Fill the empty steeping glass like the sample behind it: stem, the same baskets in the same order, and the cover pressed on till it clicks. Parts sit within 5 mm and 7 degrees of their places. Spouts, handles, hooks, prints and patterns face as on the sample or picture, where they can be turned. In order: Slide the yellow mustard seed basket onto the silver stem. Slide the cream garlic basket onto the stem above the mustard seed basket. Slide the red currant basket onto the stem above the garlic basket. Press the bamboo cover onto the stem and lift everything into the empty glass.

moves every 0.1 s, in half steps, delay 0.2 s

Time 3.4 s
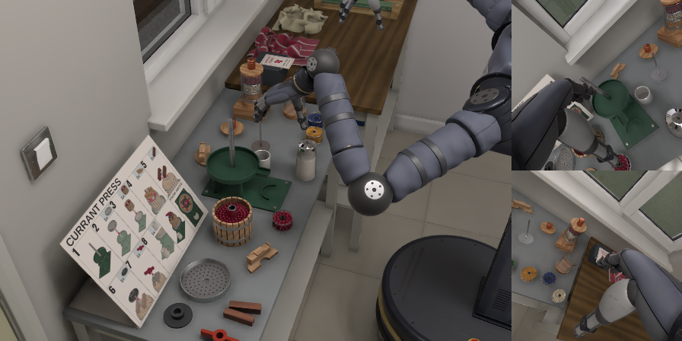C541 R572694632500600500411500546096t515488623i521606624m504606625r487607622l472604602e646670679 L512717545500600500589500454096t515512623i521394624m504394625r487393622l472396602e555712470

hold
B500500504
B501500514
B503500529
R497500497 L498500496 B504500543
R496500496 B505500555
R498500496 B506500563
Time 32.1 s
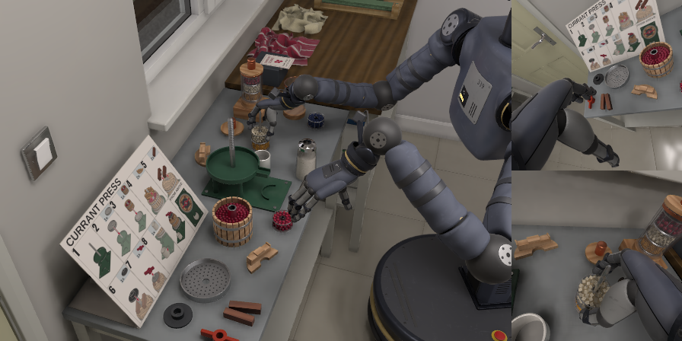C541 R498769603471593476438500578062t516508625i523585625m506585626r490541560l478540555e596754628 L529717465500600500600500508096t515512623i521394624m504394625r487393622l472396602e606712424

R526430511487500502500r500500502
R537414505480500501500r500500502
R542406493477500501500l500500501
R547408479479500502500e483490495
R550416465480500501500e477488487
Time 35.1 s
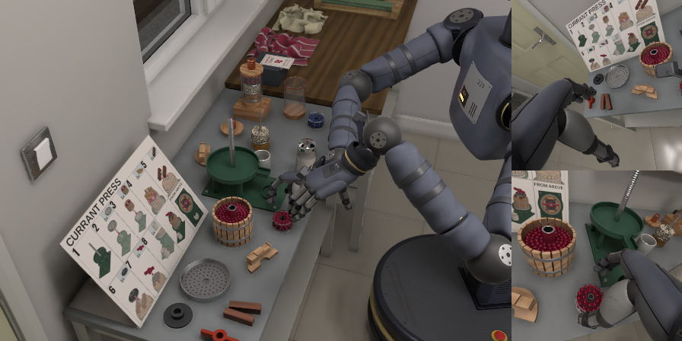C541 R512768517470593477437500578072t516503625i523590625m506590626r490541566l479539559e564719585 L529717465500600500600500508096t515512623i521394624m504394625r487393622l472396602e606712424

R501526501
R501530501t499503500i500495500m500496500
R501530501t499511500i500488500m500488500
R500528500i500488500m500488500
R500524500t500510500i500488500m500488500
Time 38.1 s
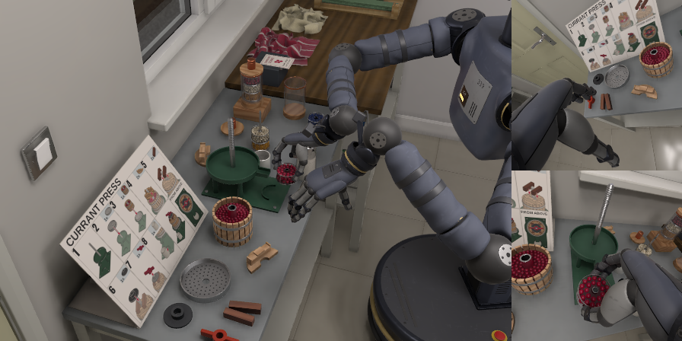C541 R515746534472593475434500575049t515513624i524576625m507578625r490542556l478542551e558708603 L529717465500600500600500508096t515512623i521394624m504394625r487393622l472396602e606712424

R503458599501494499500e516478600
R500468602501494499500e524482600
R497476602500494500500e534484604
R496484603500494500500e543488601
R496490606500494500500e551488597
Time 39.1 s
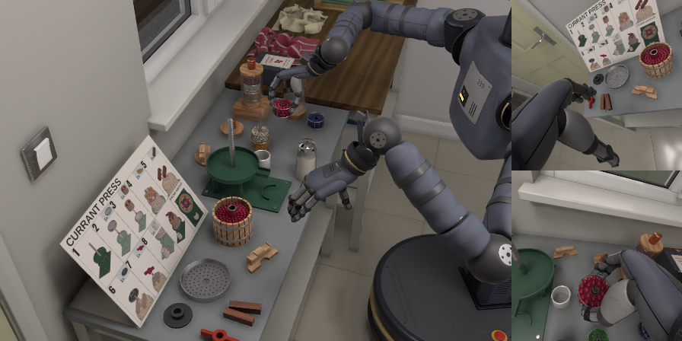C541 R513734592475593472425500566049t515513624i524576625m507578625r490542556l478542551e580699661 L529717465500600500600500508096t515512623i521394624m504394625r487393622l472396602e606712424

R472530586500496500500
R474528560
R480522536
R489510517
hold
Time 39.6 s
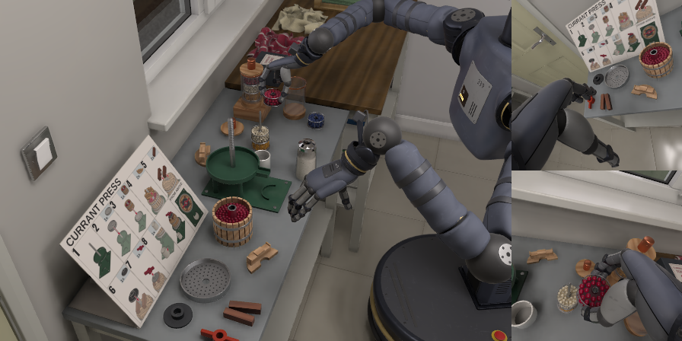C541 R506741612477593471423500563049t515513624i524576625m507578625r490542556l478542551e591700670 L529717465500600500600500508096t515512623i521394624m504394625r487393622l472396602e606712424

hold
hold
R491496489
R482492478
R474494467
R469498463
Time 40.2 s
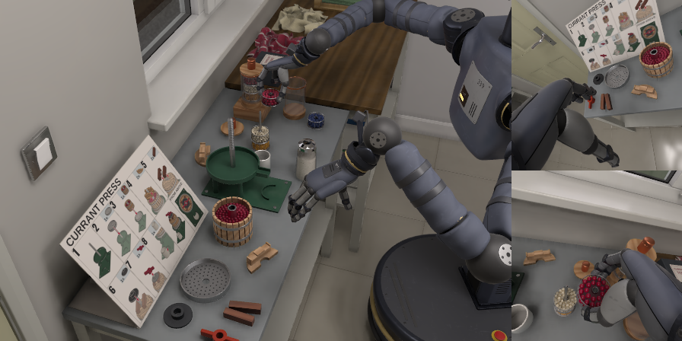C541 R505741611476593471423500564049t515513624i524576625m507578625r490542556l478542551e589701669 L529717465500600500600500508096t515512623i521394624m504394625r487393622l472396602e606712424

R472500465
R478500474
R487502485
R496506493
R500510497
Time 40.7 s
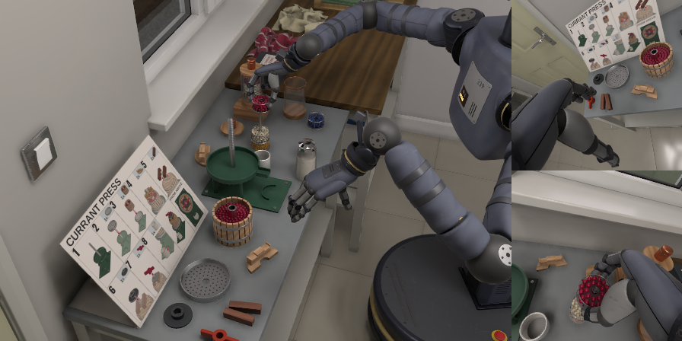C541 R498741603476593471423500564049t515513624i524576625m507578625r490542556l478542551e582702662 L529717465500600500600500508096t515512623i521394624m504394625r487393622l472396602e606712424

R500512500
R500516500
R501522501
R501536501t503524495r500501500
R500550500e504512501
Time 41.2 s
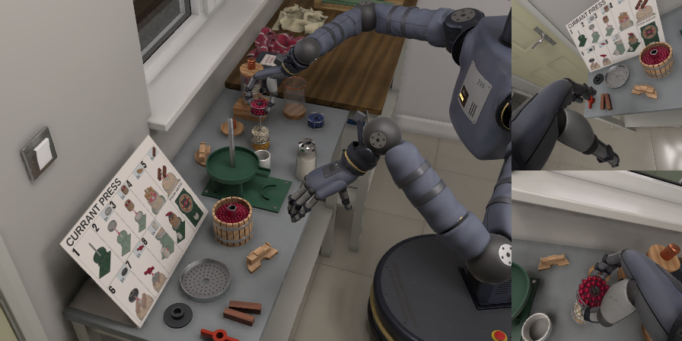C541 R497745602476593471423500564049t515513624i524576625m507578625r490542556l478542551e582704661 L529717465500600500600500508096t515512623i521394624m504394625r487393622l472396602e606712424

R501558499
R500556500
R500542500
R500526500
R500512500
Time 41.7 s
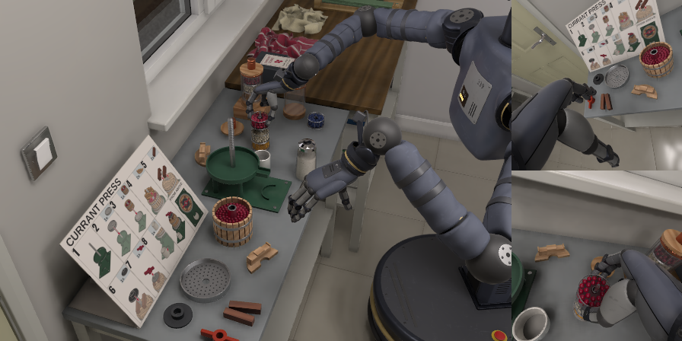C541 R497759603477593471423500564049t516513624i524576625m507578625r490543556l478542551e582709660 L529717465500600500600500508096t515512623i521394624m504394625r487393622l472396602e606712424

R501506499
hold
hold
hold
hold
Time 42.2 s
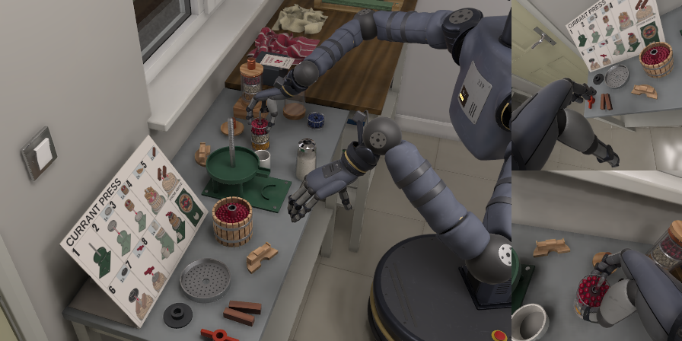C541 R497762602476593471423500564049t516513624i524576625m507578625r490543556l478542551e582710660 L529717465500600500600500508096t515512623i521394624m504394625r487393622l472396602e606712424

Rt501524496i498488498
R500496500
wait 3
Rt500512499i499494499m500494499
Rt500501500i500501500m500500501
Rt500499500i500502500m500502500
Rt501498500i500503500m500503500
Rt501497500i500503500m500503499
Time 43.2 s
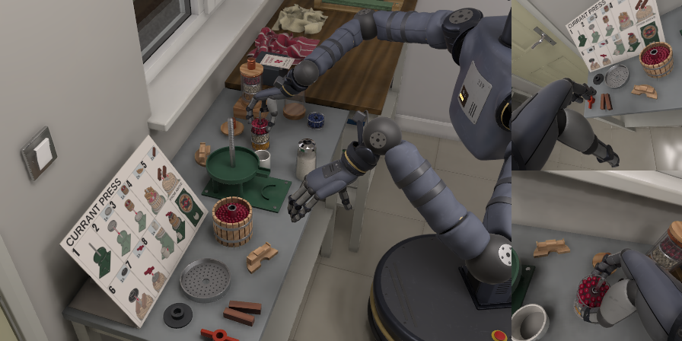C541 R497761602476593471423500564052t515511624i524578625m506579626r490543556l478542551e582710660 L529717465500600500600500508096t515512623i521394624m504394625r488393622l472396602e606712424

Rt500496500i500505500m500505500r500499502l500499501
Rt499498500m500504500r500499504l501497503
Rt499500500i500503500l501498505
R503494503t499496500i500507500m500506500r500499506
R506480508t500496500i500506500m500505500l500500502
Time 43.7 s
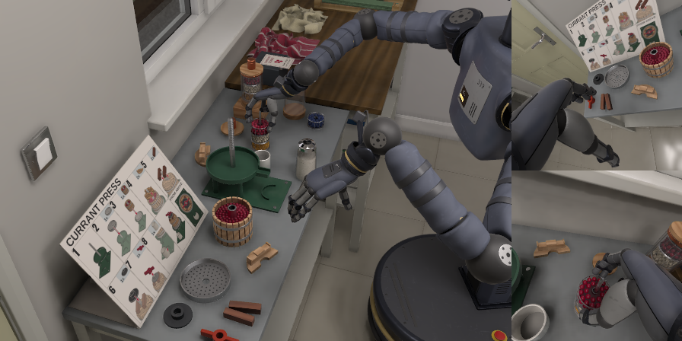C541 R497761602476593471423500564061t515508624i524583625m506584625r490542559l479539554e582710660 L529717465500600500600500508096t515512623i521394624m504394625r487393622l472396602e606712424

R506468508t500510500i500492500m500490500r500499505l500500505
R503464506500498500500t500513500i500487500m500488500
R487458496504496496500i500488500m500488500
R464448486510494493500t500503500i500499500m500499500l500500501
R447452480514492491500t501509499i500496500m500495499r500500498l501500498e452470458
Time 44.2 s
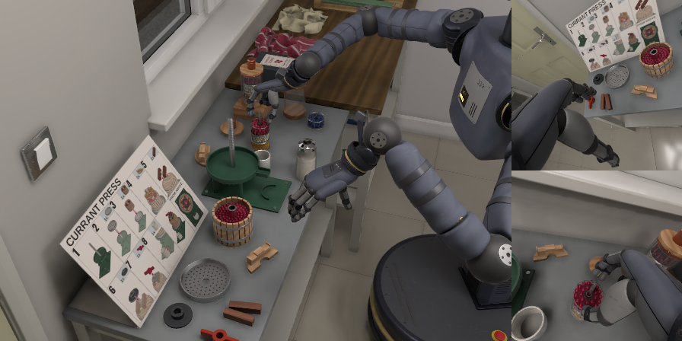C541 R497753604478593472422500563045t515517624i524576625m506577625r490540566l478539560e582707661 L529717465500600500600500508096t515512623i521394624m504394625r487393622l472396602e606712424

R439466489514490491500t500499500i500499500m500499500r500500501l501500500
R438488505514490491500t500508499i500494500m500494499r500500499l501500499
R441512524514492491500t500498500i500499500m500500501r500500501l500500501
R449534545517490491500t500499500i500501500m500501500
R458552559518488490500i500502500m500502500
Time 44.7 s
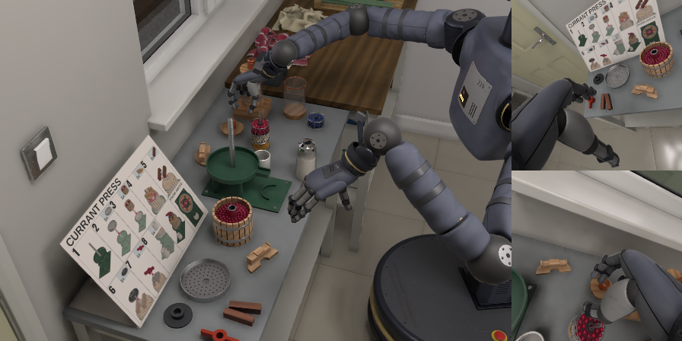C541 R482747604488598483417500556034t515523624i524572625m506572625r490540565l479539559e571702650 L529717465500600500600500508096t515512623i521394624m504394625r487393622l472396602e606712424

R470560567518488490500
R482560568518490490500
R493552557515492492500
R498540540508494497500e503506503
R501524523504498498500
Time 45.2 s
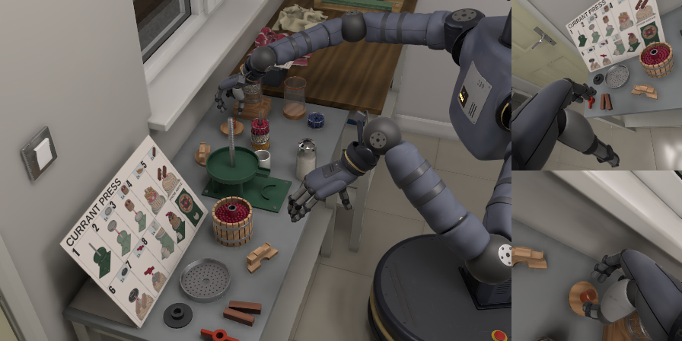C541 R475762621499600498412500547039t515520624i524574625m507574625r490540566l479539560e570705646 L529717465500600500600500508096t515512623i521394624m504394625r487393622l472396602e606712424

hold
R500502500
hold
hold
R500510500
R500520500
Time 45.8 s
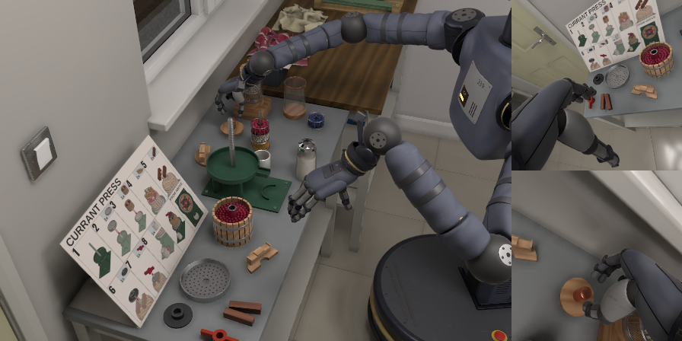C541 R475765624500600500411500546039t515520624i524574625m507574625r490540566l479539560e570705646 L529717465500600500600500508096t515512623i521394624m504394625r487393622l472396602e606712424

R501530501
R501534501t500504500i500496500m500496500
R500534500t500512500i500488500m500488500
R500532500i500488500
R501524499t500511500i500488500m500488500
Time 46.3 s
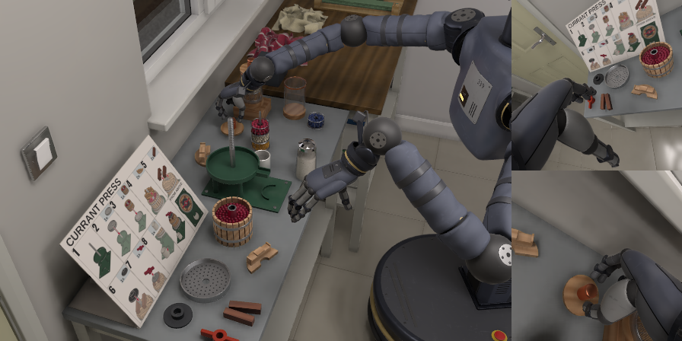C541 R475772624500600500411500546036t515521624i524572625m507572625r490540566l479539560e570709645 L529717465500600500600500508096t515512623i521394624m504394625r488393622l472396602e606712424

R500516500t500498500i500499500m500495500
Rt501509497i499496498m500497498r500500499l500500499
R503510500t502521493i498491497m499493496r500500497l500500497
Rt503529489i498486495m499489494l501500497
Rr500500497
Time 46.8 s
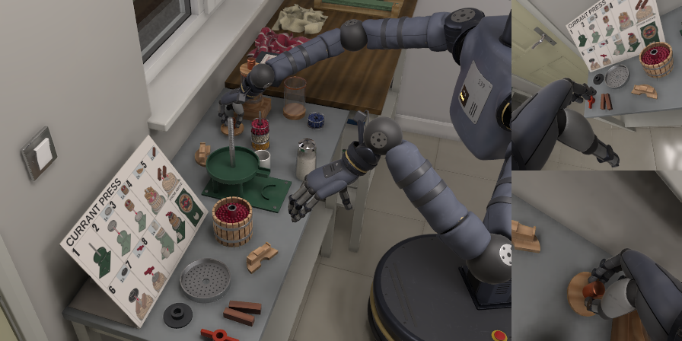C541 R475776624500600500411500546018t515529624i524563625m506562625r490540565l479539559e570710644 L529717465500600500600500508096t515512623i521394624m504394625r487393622l472396602e606712424

Rt504528489i497486495m500487495r500500497l501501498
R500500500i497486495l501501498
R500490500r500500497l500500498
R500474500r500500497l500500498
R501454501
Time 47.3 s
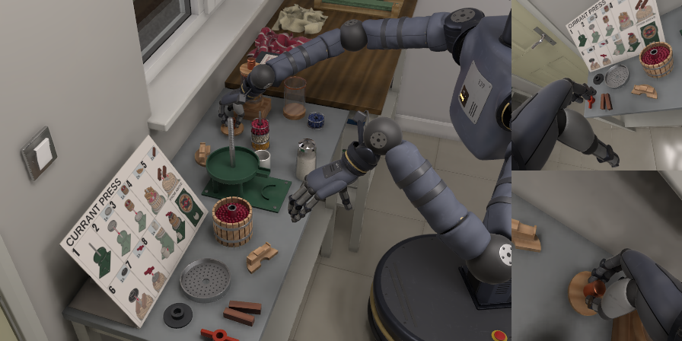C541 R475776624500600500411500546016t515531624i524562625m506562625r490540561l479540555e570710644 L529717465500600500600500508096t515512623i521394624m504394625r487393622l472396602e606712424

R501450499m499487494r500501497l500501498
R500458500e497474509
R500474500e502482507
Ri497485495r499501499l500501499
R500498500
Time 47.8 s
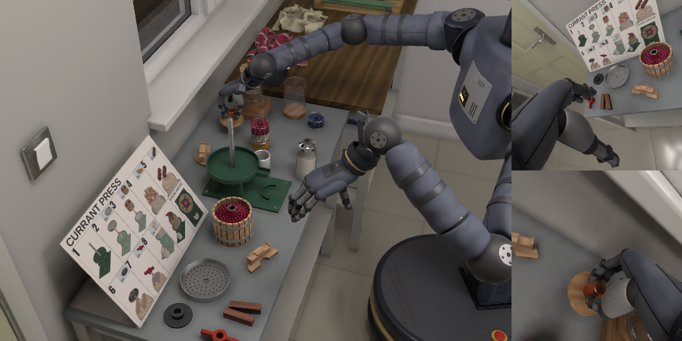C541 R475767624500600500411500546016t515531624i524562625m506562625r490541557l479541552e570706646 L529717465500600500600500508096t515512623i521394624m504394625r487393622l472396602e606712424

hold
Rr500502499
R503490494500498500500
R505476489
R515456481500494500500
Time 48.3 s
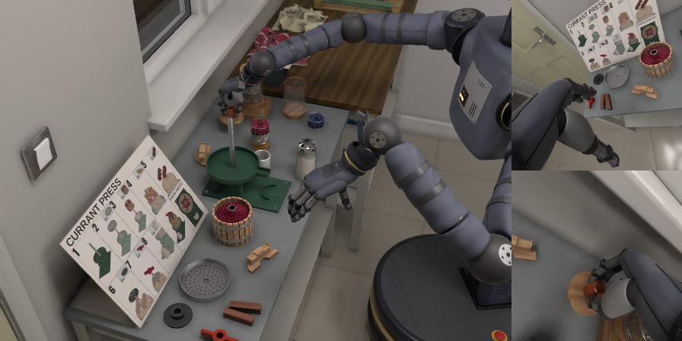C541 R475765624500600500411500546016t515531624i524562626m506562625r490543556l478542552e570705647 L529717465500600500600500508096t515512623i521394624m504394625r487393622l472396602e606712424

R529434475500488500500
R547424479500484500500
R566426491500484500500
R578436499500484500500e549472562
R582450500499484499500e550472558
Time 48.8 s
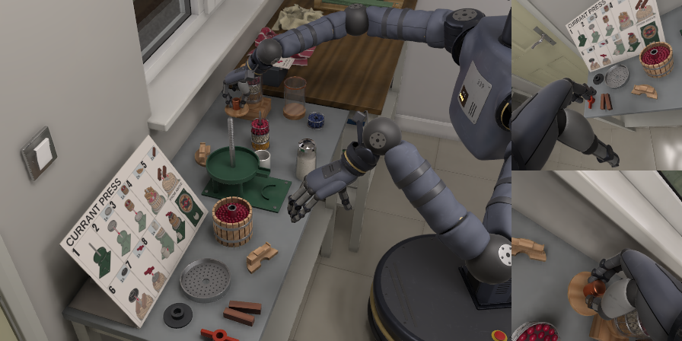C541 R483750619500600500407499537016t515531624i524562626m506562625r490543556l478542551e576699656 L529717465500600500600500508096t515512623i521394624m504394625r487393622l472396602e606712424

R572466494499488499500
R550482484500492497500
R528494485
R510500493
hold
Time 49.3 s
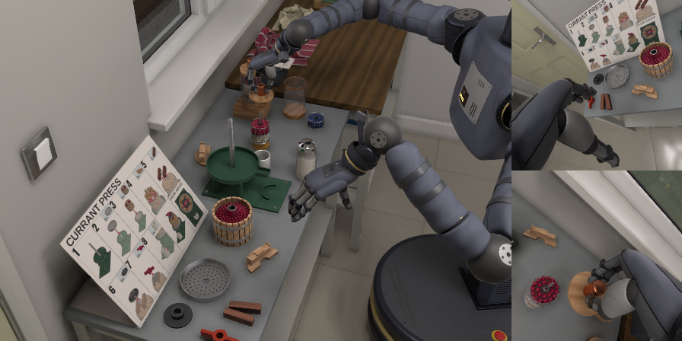C541 R501740617500600500404500526016t515531624i524562626m506562625r490543556l478542551e584695666 L529717465500600500600500508096t515512623i521394624m504394625r487393622l472396602e606712424

hold
hold
hold
R498500493
R497500483
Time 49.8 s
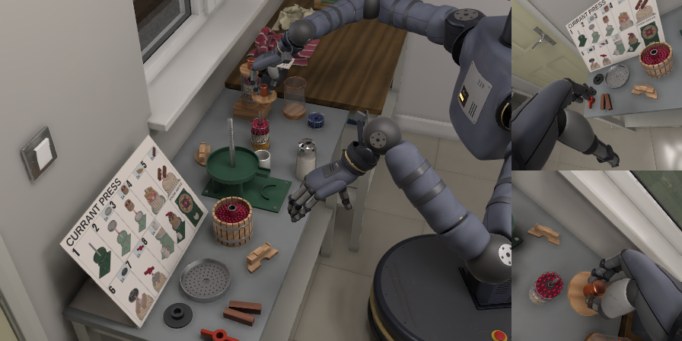C541 R501740616500600500404500527016t515531624i524562626m506562625r490543556l478542551e584695666 L529717465500600500600500508096t515512623i521394624m504394625r487393622l472396602e606712424

R494500475t503526490i497484494l500500499
R490502466
R489502459
R490502458
R492500468
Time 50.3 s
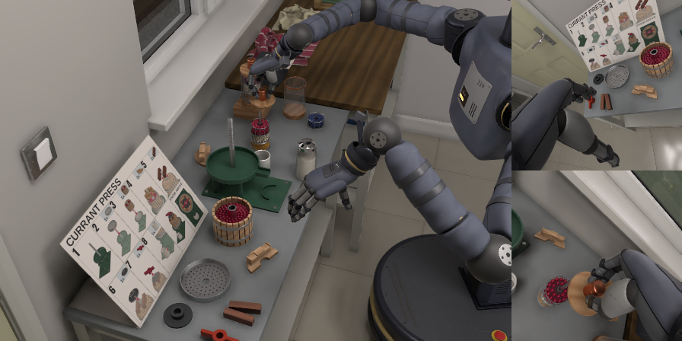C541 R499740609501600500404500527016t515531624i525562625m506562625r490543556l478542551e579696661 L529717465500600500600500508096t515512623i521394624m504394625r487393622l472396602e606712424

R494500478
R497504486
R498508493
R500512497
R500516500
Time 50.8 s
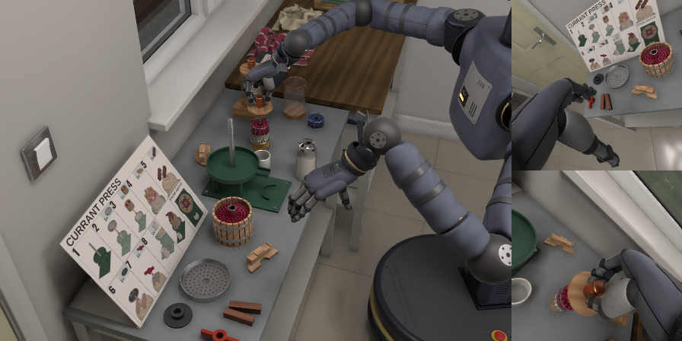C541 R498742603501600500404500527016t515531624i525562625m506562625r490543556l478542551e576697657 L529717465500600500600500508096t515512623i521394624m504394625r488393622l472396602e606712424

R501528501
R501536501e504506504
R500534500
R500524500
R500518500
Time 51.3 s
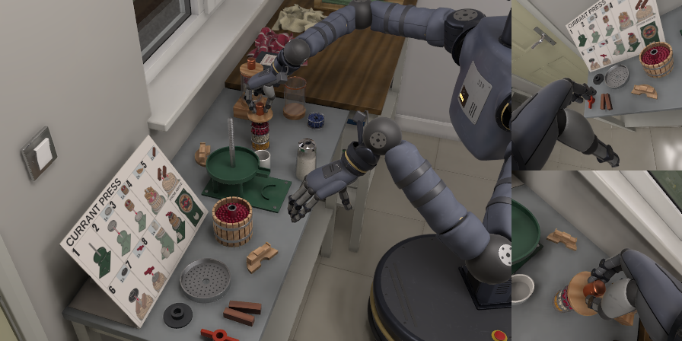C541 R498749603500600500404500527016t515531624i525562625m506562625r490543556l478542551e576699657 L529717465500600500600500508096t515512623i521394624m504394625r488393622l472396602e606712424

R500510500
R501506501
R501506501500500500500
hold
hold
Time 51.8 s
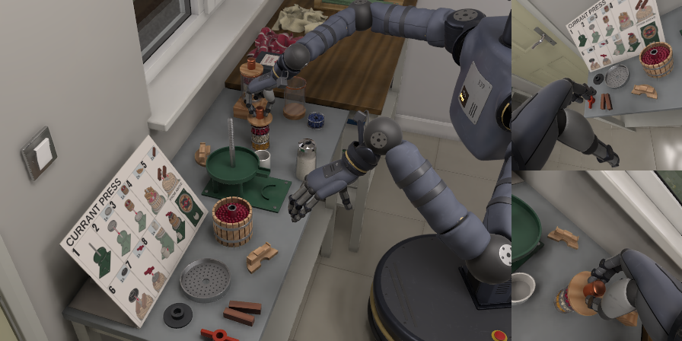C541 R498751603500600500404500526016t515531624i525561625m506561625r490543556l478542551e576700657 L529717465500600500600500508096t515512623i521394624m504394625r487393622l472396602e606712424

R501516501
R501524501
R501534501
R500544503i496484494
R500546503t503528489i497487495
R500548503
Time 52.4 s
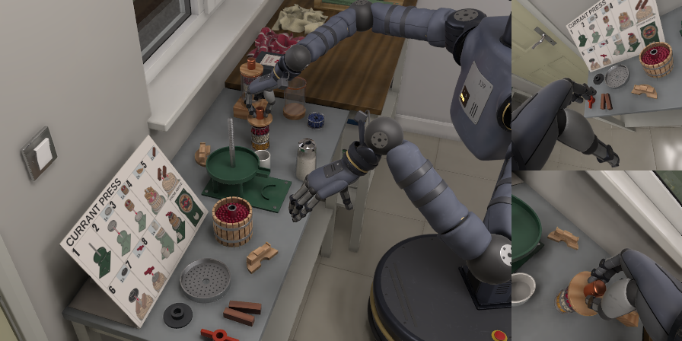C541 R498752603498600500404498527015t515530624i525561625m505561624r490543556l478542551e576701657 L530717465500600500600500508096t515512623i521394624m504394625r487393622l472396602e606712424

hold
hold
R500538503
R500526503
R500514503
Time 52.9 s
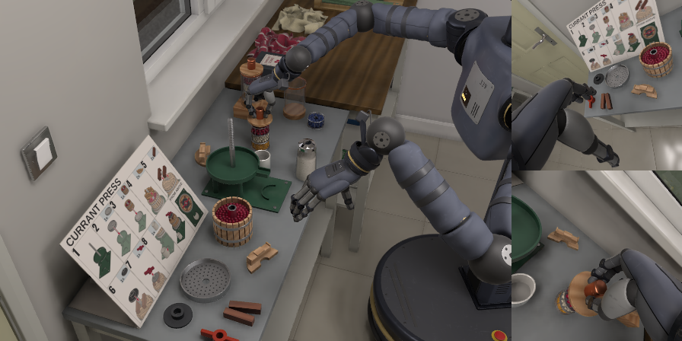C541 R497752603498600500404498527015t515530624i525560625m505560624r490543556l478542551e576701656 L530717465500600500600500508096t515512623i521394624m504394625r487393622l472396602e606712424

R501504501
R501498501
R500490503
R500480503
R500468500
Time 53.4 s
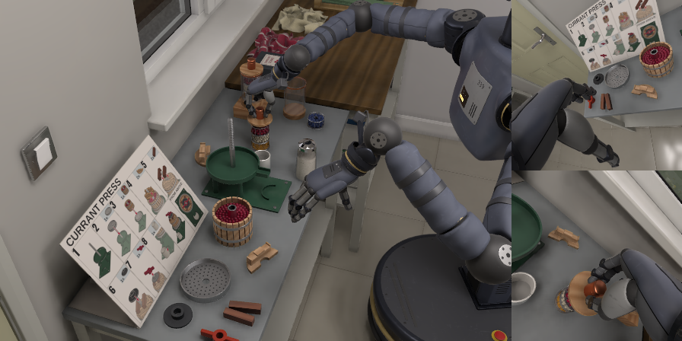C541 R498752603500600500404500526016t515531624i525561625m505561625r490543556l478542551e576701657 L529717465500600500600500508096t515512623i521394624m504394625r487393622l472396602e606712424

R501468499
R501478499
R501484499t503526490i497485495m500487494
hold
hold
